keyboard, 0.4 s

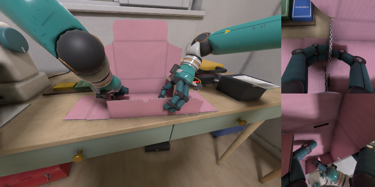R 81 202 261, -54 76 -37, 16 -34 -93, 60, tips 0 -38 140, 12 39 141, -12 41 141. L -107 208 327, -3 77 63, 100 -2 6, 0, tips 0 9 128, 12 -6 129, -12 -6 131. Base. Head 0 31. Camera 989, 0 52 85, 100 0 0

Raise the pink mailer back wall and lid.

R> z3 L> f5 i7 j1 thumb 0 0 1
